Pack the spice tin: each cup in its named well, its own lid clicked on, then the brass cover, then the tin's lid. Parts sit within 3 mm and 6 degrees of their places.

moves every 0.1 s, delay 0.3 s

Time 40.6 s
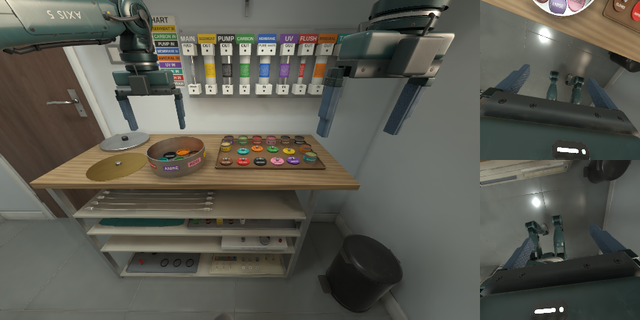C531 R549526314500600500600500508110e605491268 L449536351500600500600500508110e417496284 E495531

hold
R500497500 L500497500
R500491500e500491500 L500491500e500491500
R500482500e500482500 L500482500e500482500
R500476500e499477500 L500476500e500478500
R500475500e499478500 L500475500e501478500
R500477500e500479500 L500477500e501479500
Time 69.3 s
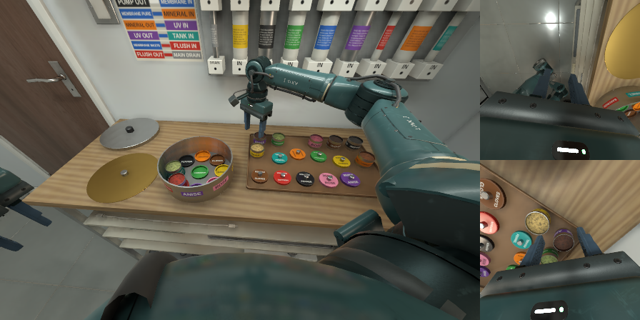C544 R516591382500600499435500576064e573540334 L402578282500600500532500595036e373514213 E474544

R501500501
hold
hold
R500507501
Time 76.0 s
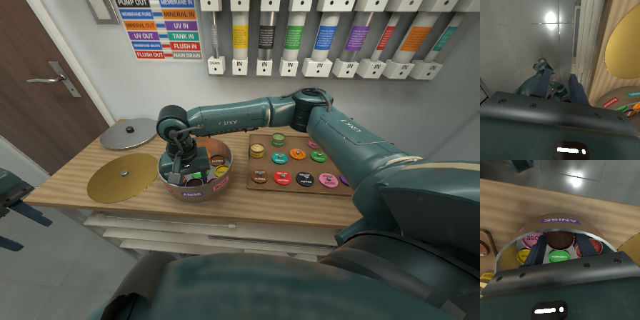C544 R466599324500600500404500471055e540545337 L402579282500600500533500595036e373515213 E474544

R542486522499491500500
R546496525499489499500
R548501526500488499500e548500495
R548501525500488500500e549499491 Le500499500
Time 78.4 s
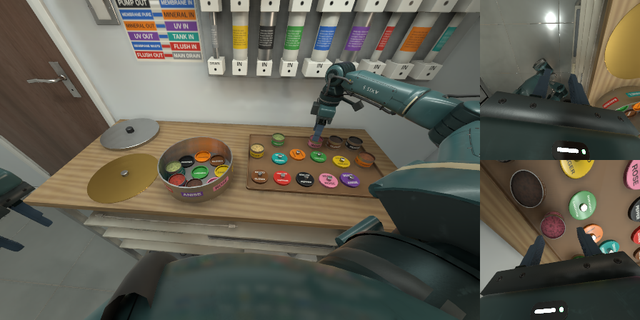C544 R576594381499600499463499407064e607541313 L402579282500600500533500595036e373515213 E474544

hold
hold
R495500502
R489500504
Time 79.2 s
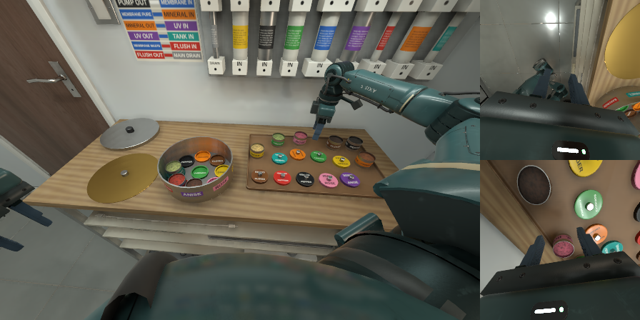C544 R575594383500600500465500406064e605541314 L402579282500600500532500595036e373514213 E474544

R488500506
R494500503
hold
hold
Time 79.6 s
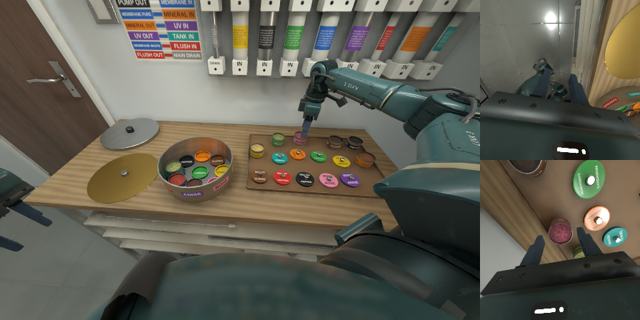C544 R565594388500600500465500406064e599541320 L402579282500600500533500595036e373514213 E474544

hold
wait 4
R501507499
R501514499
R500521499
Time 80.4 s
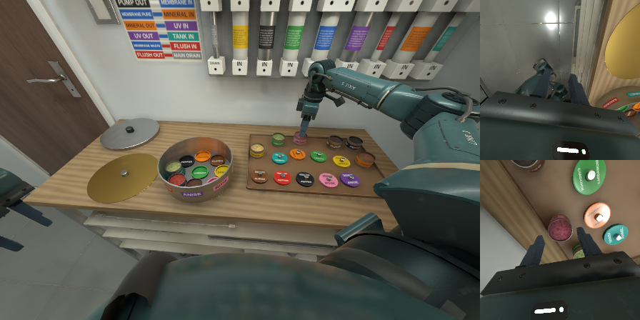C544 R564594388500600500465500406064e598541321 L402579282500600500533500595036e373514213 E474544

R500523500
R500518500
R500510500
hold
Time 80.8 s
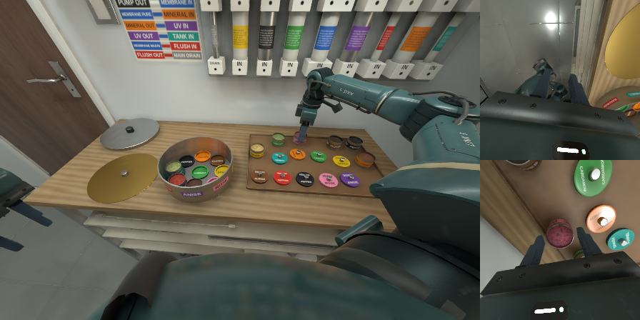C544 R564600388500600500465500406064e598543321 L402579282500600500533500595036e373514213 E474544

R500501500
R500500500500500500477
hold
hold
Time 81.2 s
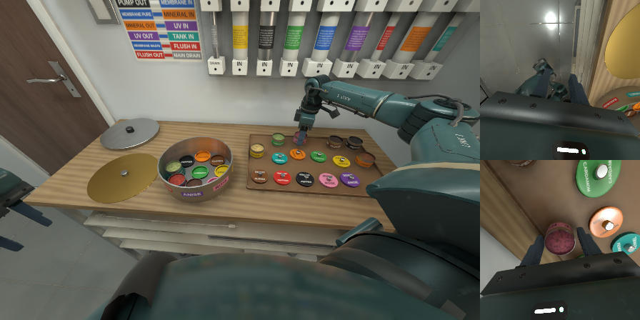C544 R564604388500600500465500406064e598544321 L402579282500600500533500595036e373514213 E474544

hold
hold
hold
R500492500
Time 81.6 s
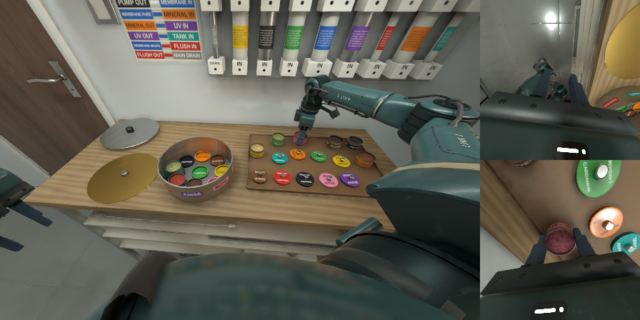C544 R564604388500600500465500406050e598544321 L402579282500600500533500595036e373514213 E474544

R500482499
R499469494
R497459488
R488457485e503486497 Le500500500
R476461485499501500500
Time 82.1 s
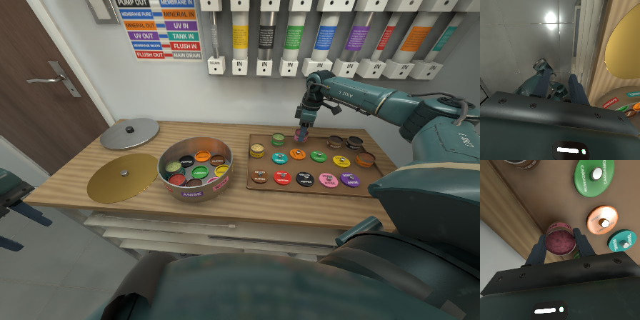C544 R564599387500600500465500406050e598543321 L402579282500600500533500595036e373514213 E474544

R464476482
R456491477500502500500
R454500473500502500500
R454502470499502501500
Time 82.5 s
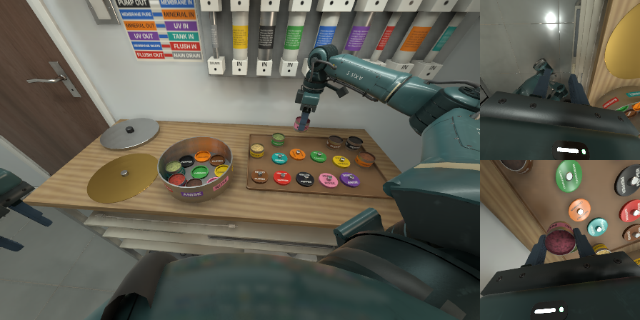C544 R557582381500600500464500407050e599538320 L402579282500600500533500595036e373514213 E474544

R454502469499502501500
R455501469500502500500
R455501469500502500500e481498512
R455501469500503500500e478495513
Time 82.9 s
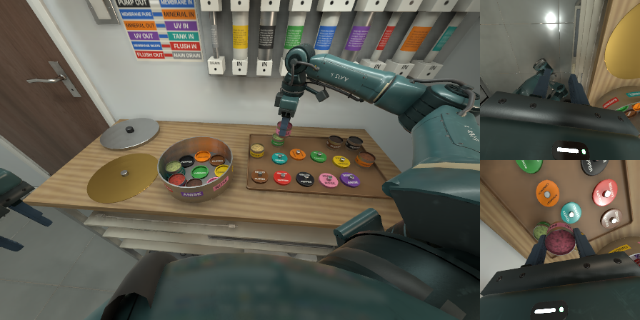C544 R537582369500600500462500408050e596538323 L402579282500600500533500595036e373514213 E474544

R455501469
R456501470500502500500
R456502470499502501500
R455502469499502501500
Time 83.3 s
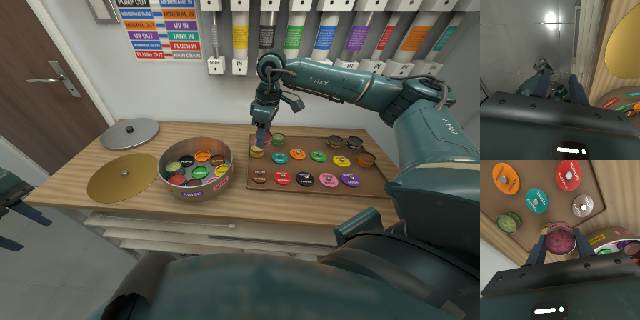C544 R517582355501600500458500409050e588537328 L402579282500600500533500595036e373514213 E474544

R455501469500503500500
R456501470
R461501473500502500500
R469501479
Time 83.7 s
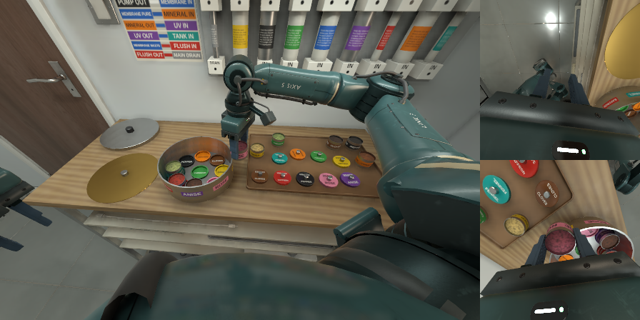C544 R498583342500600499456500410050e574537334 L402579282500600500533500595036e373514213 E474544

R480501486
R489500493
hold
hold
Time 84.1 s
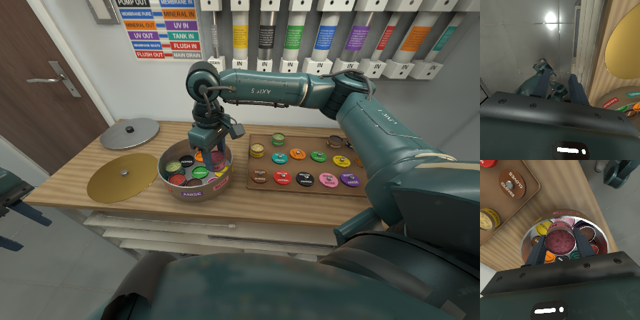C544 R482583332501600500453500412050e557537338 L402579282500600500533500595036e373514213 E474544

hold
R500500500
R500502500500501500500
R500509499
R500518499500502500500
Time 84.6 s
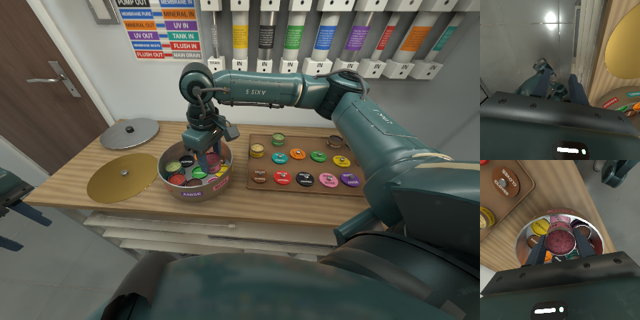C544 R480583331500600500453500412050e555537338 L402579282500600500533500595036e373514213 E474544

R500531500
R500541501e502517499
R500536501e502514499 Le500500500
R500525500e502508500
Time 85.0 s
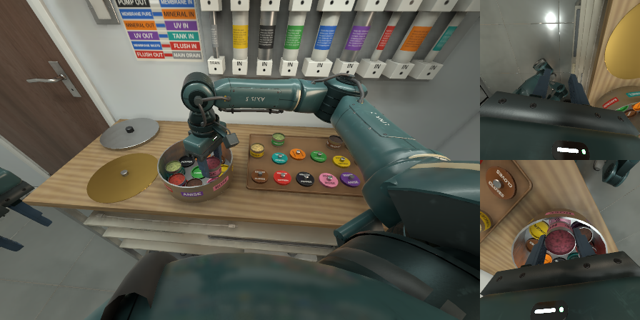C544 R480589330500600500451500413050e555539338 L402579282500600500533500595036e373514213 E474544

R500516499e502506500
R500507500e499505499
R500504500e501502500
R500502500500500500510e500501500
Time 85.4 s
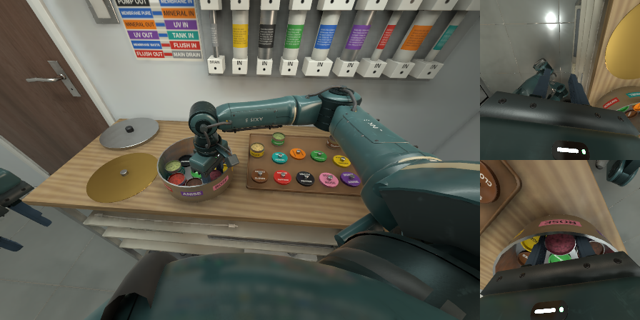C544 R480602330500600499451500413050e555544338 L402578281500600500532500595036e373514213 E474544

R500501500500500500505
hold
hold
hold
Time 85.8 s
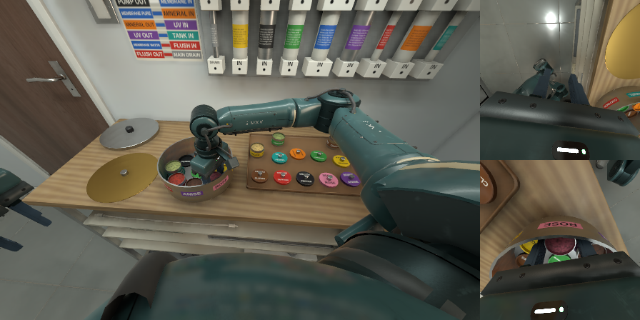C544 R481604330500600499451500413056e555546337 L402579282500600500533500595036e373515213 E474544

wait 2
R500491500
R500481500
R500466500
R502456502
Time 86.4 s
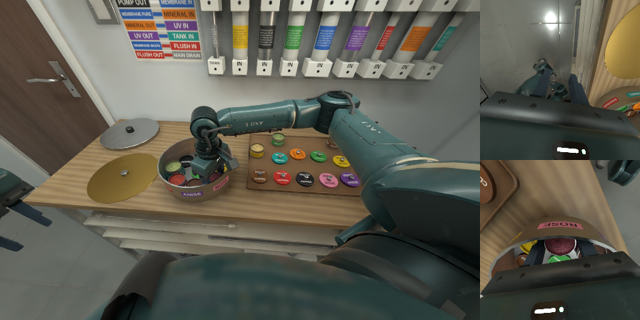C544 R481604330500600499451500413055e555546337 L402579282500600500533500595036e373514213 E474544

R512461513500497500500
R524474525500493500509
R533487534500491500500
R537496538500489500500
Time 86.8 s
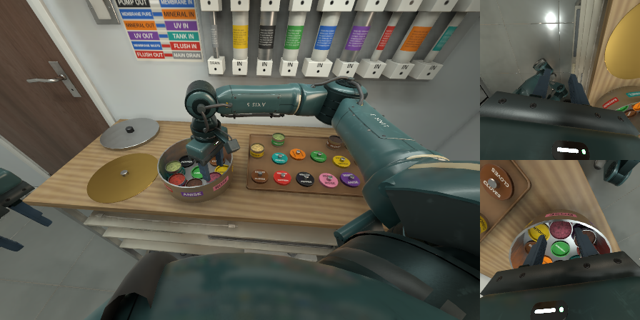C544 R481589331500600500452500412055e556540338 L402579282500600500533500595036e373514213 E474544

R538502539500488500500
R538505540500488499500
R537511539500489499500
R535517536500489500500
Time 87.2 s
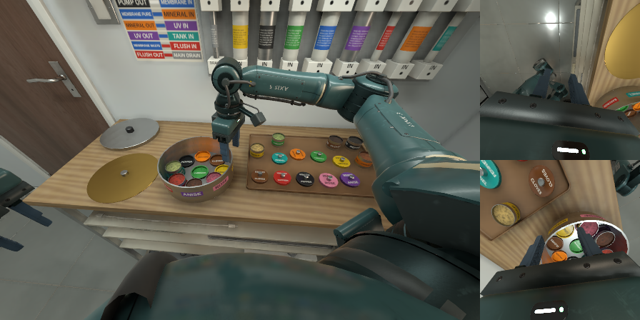C544 R496584346500600500465500406064e568538336 L402579282500600500533500595036e373514213 E474544

R530520531500490500500
R524518525500492500500e512502495
R515512515501494500500
R507506508501497500500
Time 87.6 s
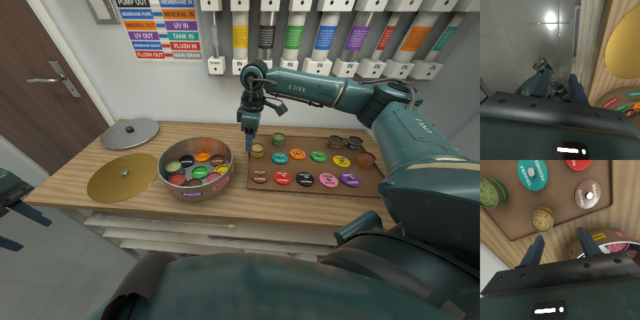C544 R511589362500600499481499402064e579540332 L402579282500600500533500595036e373514213 E474544

R502503503
hold
hold
hold
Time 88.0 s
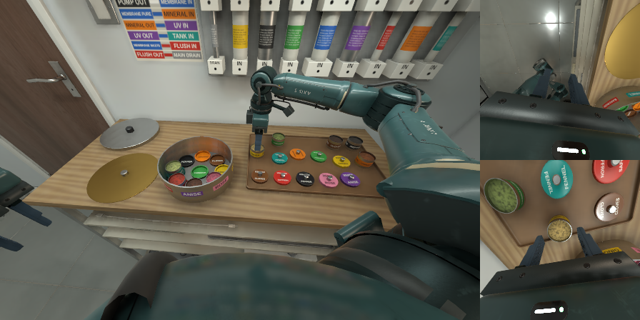C544 R517594368500600500488500401064e582541331 L402579282500600500532500595036e373514213 E474544

hold
hold
hold
R499499500
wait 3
R501507500
R502514500
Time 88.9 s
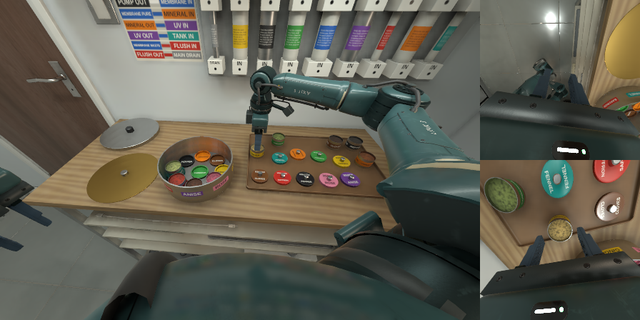C544 R517594368500600500488500401064e582541331 L402579282500600500533500595036e373514213 E474544

R502521500
R500523500
R500517500
R500509500
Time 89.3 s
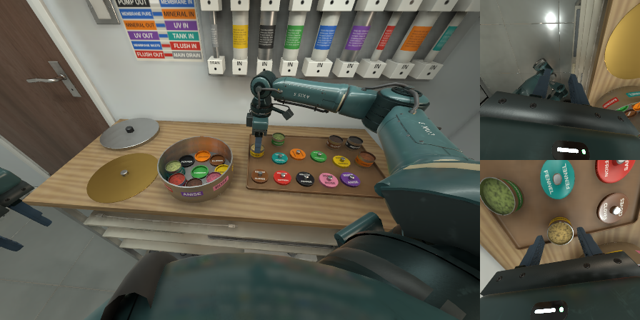C544 R517598368500600500488500401064e582542331 L402579282500600500533500595036e373514213 E474544

hold
R500501500
R500500500500500500477
hold
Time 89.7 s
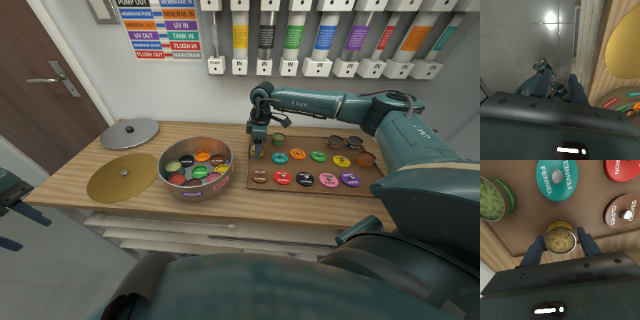C544 R517604368500600500488500401064e582545331 L402579282500600500533500595036e373514213 E474544

hold
hold
hold
hold
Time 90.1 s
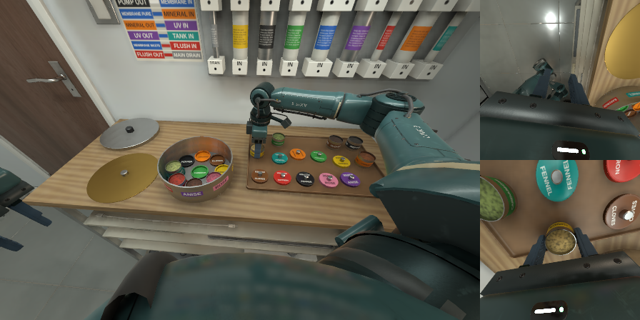C544 R517604368500600500488500401051e582545331 L402579282500600500533500595036e373514213 E474544

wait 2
R500492500500498500500
R500483500500496500500
R499468499500494500500
R497458498500491500500
R488456491500490500500
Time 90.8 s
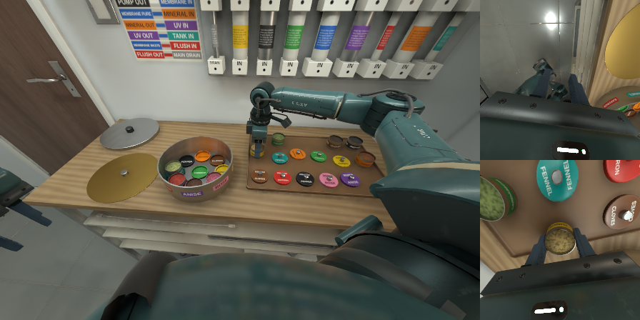C544 R517603368500600500489500401050e582544330 L402579282500600500533500595036e373514213 E474544

R478463483500489500500
R467479476500489500500
R461494471500489499500
R458501469500489499500
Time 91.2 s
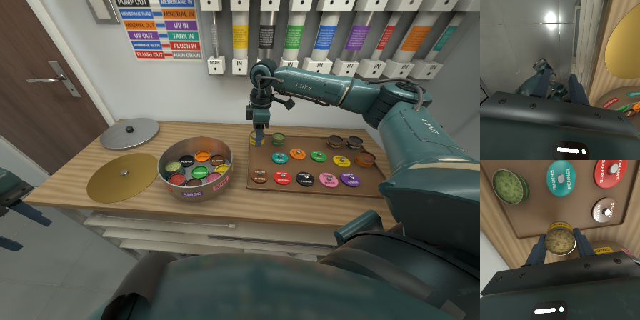C544 R515587367500600500501500400050e581539331 L402579282500600500532500595036e373514213 E474544

R459503470499490500500e470496508
R464503473499491501500e474497506
R471502479500493501500
R481502487500496500500
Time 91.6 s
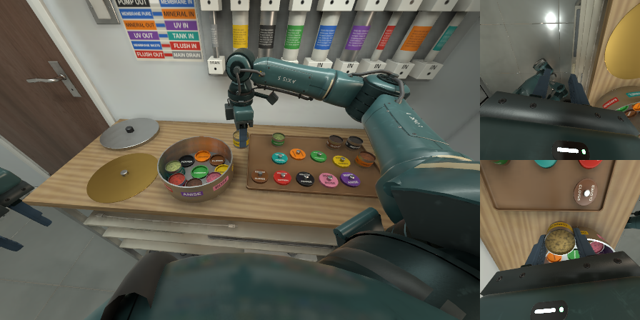C544 R499582355501600500518500402050e570537335 L402579282500600500533500595036e373514213 E474544

R491501494500498500500
R497500498
R499500499
hold
